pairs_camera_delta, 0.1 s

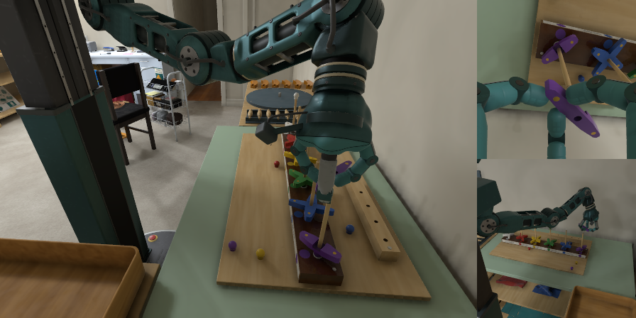R 140 44 406, 13 79 60, 37 -60 71, 19, tips 0 -17 136, 17 10 137, -15 8 137. Base. Camera 476, -1 -86 -51

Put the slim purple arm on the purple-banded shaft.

position x=+0 y=+4 z=+2 rotation rx=+0.1 ry=-0.1 rz=-0.1 grip=-15 thumb thumb_x=+0 thumb_y=+1 thumb_z=-1 index index_x=-6 index_y=-4 index_z=-4 middle middle_x=+3 middle_y=+0 middle_z=-2 | base forward=+0 left=+0 turn_left=+0.0
